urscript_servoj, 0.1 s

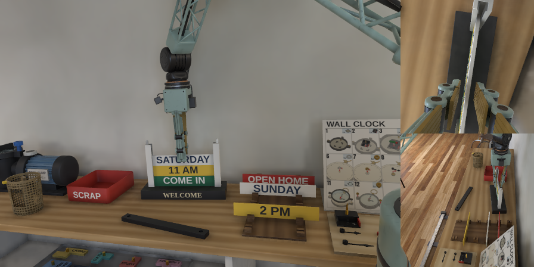R joints 43 50 88 0 42 128, 667 -598 157, 0 0 -100, 16 -99 0, 26. Torso joints 219. Camera 258 482 463, 29 -94 -20, -96 -29 -5
servoj([0.7517, 0.8680, 1.5362, -0.0077, 0.7385, 2.2349])
rq_move(217)
set_torso([0.219])

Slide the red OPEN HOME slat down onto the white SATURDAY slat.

servoj([0.7519, 0.8660, 1.5364, -0.0072, 0.7397, 2.2343])
